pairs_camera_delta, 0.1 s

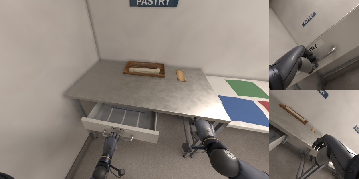R 301 203 547, 9 37 92, 17 -92 35, 28, tips 15 25 124, 21 68 125, 4 68 125, -13 69 121, -28 71 110. L -113 321 700, 15 1 99, -14 99 1, 0, tips 15 -36 124, 20 -50 124, 4 -49 124, -12 -54 120, -28 -51 109. Base. Head 11 40. Camera 1450, 0 -77 -64

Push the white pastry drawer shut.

R: position x=+0 y=+0 z=+1 rotation rx=-0.1 ry=+0.0 rz=+0.0 grip=-1 thumb thumb_x=+0 thumb_y=-1 thumb_z=+0 index index_x=+0 index_y=+0 index_z=+0 middle middle_x=+0 middle_y=+0 middle_z=+0 ring ring_x=+0 ring_y=+0 ring_z=+0 little little_x=+0 little_y=+0 little_z=+0 | L: position x=+5 y=-18 z=+19 rotation rx=+0.1 ry=+0.7 rz=-0.7 thumb thumb_x=+3 thumb_y=-28 thumb_z=-12 index index_x=+1 index_y=+7 index_z=-3 middle middle_x=+0 middle_y=+2 middle_z=-1 ring ring_x=+0 ring_y=+1 ring_z=+0 little little_x=+0 little_y=+3 little_z=-1 | base forward=+0 left=+0 turn_left=+0.0 | head pan=-0.1 tilt=+0.1
